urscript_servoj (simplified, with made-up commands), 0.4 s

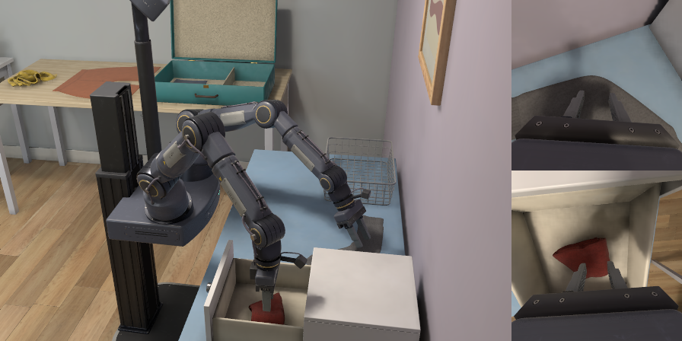R joints 18 38 -28 78 1 54 -40, 457 -518 875, 1 0 -100, 1 -100 0, 39. L joints -24 80 -1 48 -28 30 14, 702 -116 821, 48 -24 -84, -44 -90 0, 46. Torso joints 501. Base. Camera 649 -1666 1892, -17 87 -47, 98 18 -1
right: servoj([0.3182, 0.6573, -0.4812, 1.3633, 0.0227, 0.9426, -0.7017])
right: rq_move(165)
left: servoj([-0.4218, 1.3893, -0.0244, 0.8368, -0.4840, 0.5192, 0.2493])
left: rq_move(149)
set_torso([0.501])
set_base([0.000, 0.000, 0.0000])

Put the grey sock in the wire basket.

right: servoj([0.1674, 0.4581, -0.5236, 1.4219, -0.0714, 1.1054, -0.6078])
right: rq_move(95)
left: servoj([-0.4114, 1.4349, -0.0371, 0.8287, -0.4885, 0.4713, 0.2574])
left: rq_move(242)
set_base([0.000, 0.000, 0.0002])
